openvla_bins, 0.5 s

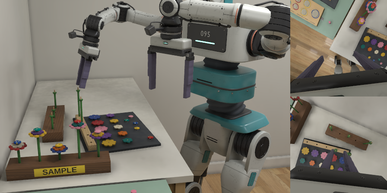R -271 -53 1489, -25 95 19, -43 -29 86, 39. L 76 -23 1131, -1 95 30, -75 -21 63, 128. Camera 602, 1 -95 -30

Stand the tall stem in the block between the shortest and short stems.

136 142 126 128 128 128 77 128 128 128 128 128 128 255
